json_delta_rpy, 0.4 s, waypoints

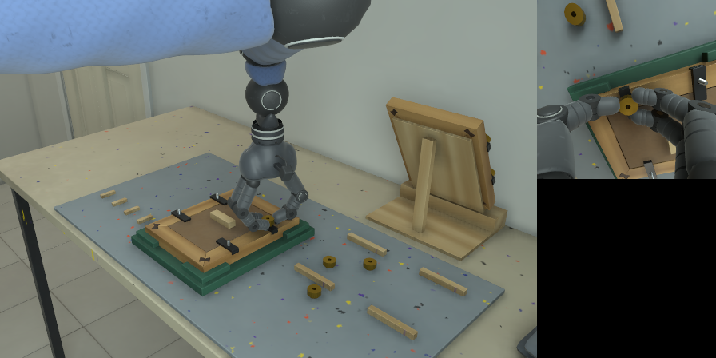R 779 -242 62, 0 0 -100, -94 35 0, 14, tips 0 -20 158, 15 16 160, -15 17 160. Base. Camera 154 -921 614, 61 66 -44, 73 -68 -1

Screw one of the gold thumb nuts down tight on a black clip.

{"arm": {"position": {"x": -2.8, "y": -0.1, "z": 0.0}, "rotation": {"roll": 0.2, "pitch": -0.3, "yaw": -46.1}, "grip": 0.00, "thumb": {"thumb_x": 0.0, "thumb_y": 5.0, "thumb_z": -2.2}, "index": {"index_x": 0.0, "index_y": -2.5, "index_z": -1.1}, "middle": {"middle_x": 0.0, "middle_y": -3.4, "middle_z": -1.3}}, "base": {"forward": 0.1, "left": 0.0, "turn_left": 0.0}}
